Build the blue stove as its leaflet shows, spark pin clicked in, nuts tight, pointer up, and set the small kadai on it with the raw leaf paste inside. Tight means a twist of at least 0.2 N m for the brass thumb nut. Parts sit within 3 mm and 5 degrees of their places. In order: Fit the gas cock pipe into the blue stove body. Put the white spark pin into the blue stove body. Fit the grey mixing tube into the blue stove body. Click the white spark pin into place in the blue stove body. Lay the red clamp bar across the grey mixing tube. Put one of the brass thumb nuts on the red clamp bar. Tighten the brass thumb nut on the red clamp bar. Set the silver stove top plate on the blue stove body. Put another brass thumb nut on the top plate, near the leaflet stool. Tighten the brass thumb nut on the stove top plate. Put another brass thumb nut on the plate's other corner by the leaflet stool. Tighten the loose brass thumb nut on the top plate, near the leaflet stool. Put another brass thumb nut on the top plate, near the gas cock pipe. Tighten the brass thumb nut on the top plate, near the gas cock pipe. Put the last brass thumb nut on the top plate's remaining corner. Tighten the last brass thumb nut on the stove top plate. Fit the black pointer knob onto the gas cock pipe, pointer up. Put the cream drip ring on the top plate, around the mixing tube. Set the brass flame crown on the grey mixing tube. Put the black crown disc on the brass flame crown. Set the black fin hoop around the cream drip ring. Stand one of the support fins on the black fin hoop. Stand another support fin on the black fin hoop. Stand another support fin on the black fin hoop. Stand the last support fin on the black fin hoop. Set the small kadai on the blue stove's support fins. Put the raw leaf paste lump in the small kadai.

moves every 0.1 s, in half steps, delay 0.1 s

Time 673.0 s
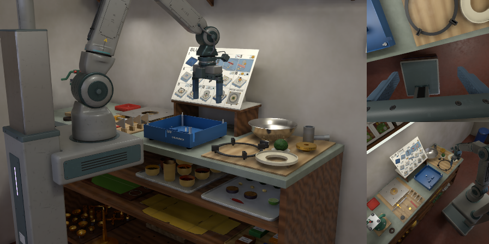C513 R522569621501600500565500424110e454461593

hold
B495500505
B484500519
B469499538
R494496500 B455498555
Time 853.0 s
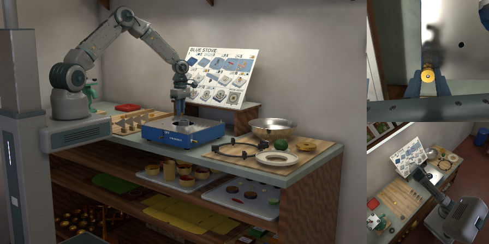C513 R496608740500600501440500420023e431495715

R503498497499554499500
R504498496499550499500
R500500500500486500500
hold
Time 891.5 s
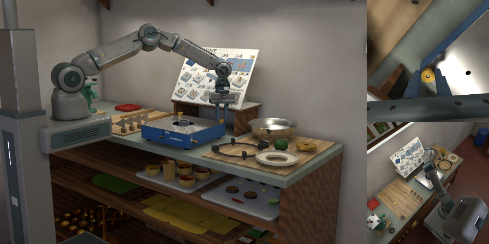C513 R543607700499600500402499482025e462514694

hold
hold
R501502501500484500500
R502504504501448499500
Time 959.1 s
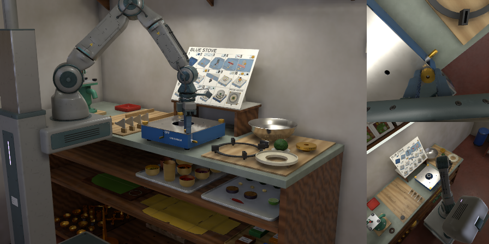C513 R504608653500600500510500401024e449483670

R499498499499614501500
R499498499497616500500
R499498499497616500500
R499498499497616500500
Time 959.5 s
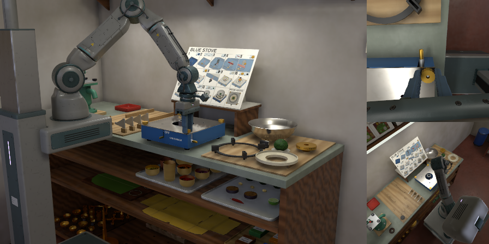C513 R504608653500600500433500425024e449485679

R499498499499616501500
R500498497499616501500e501528551
R500498497497616500500
R500498497497616500500
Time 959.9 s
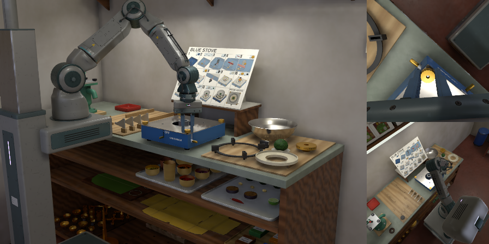C513 R504608654499600501400499499024e449490688

R500498497497616500500
R500498497499616499500
R500498497499608499515
R500498497497570500511
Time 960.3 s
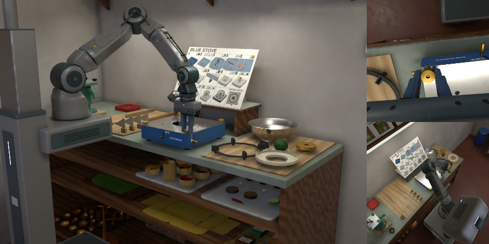C513 R504608654499600501432499573024e449496697

R500500500
hold
R500500500500492500500
R500502500500454500500
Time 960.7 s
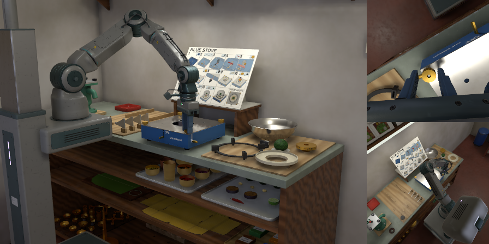C513 R504608653499600500458500591035e449499700

R500502500501410499500e499478475
R500500500501388499500
R499498499501384501500
R499498501501384501500
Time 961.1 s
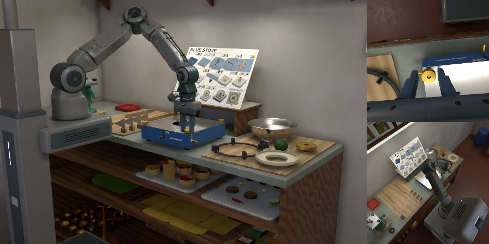C513 R504608653500600500418500557035e449495696

R500500500501384501500
R500500500500384500500
R500500500500384500500
R500500500503384500500
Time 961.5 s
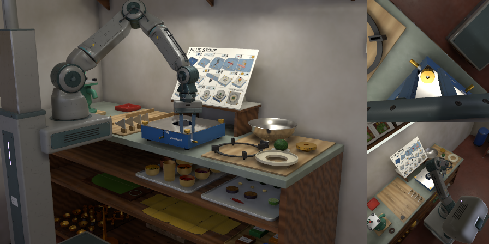C513 R504608653500600500402499478035e449489686

R500500500501384501500
R500498500501386501500
R500498503501392501500e499486466
R500498500501430499500
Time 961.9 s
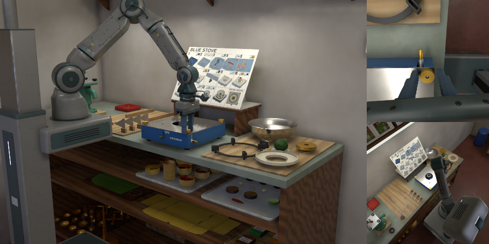C513 R504608653499600500451499413035e449485677

R500500500500472500500
hold
hold
R500500500500456500500
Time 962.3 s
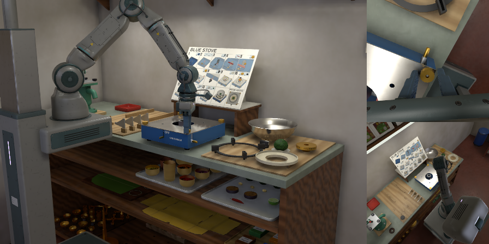C513 R504608653499600500480500402035e449484674

R500500500503408500500
R500500500503386500500
R500500500501386501500
R499500501500384500500
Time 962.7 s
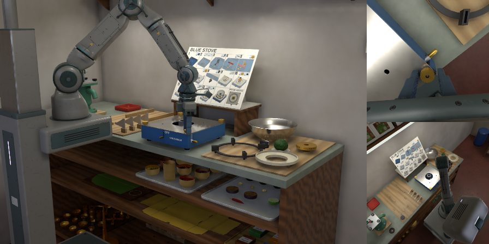C513 R504608653500600500531500405035e449482668

R500500500501384499500
R500500500503384500500
R500500500501384501500
R500500500500384500500e499498466
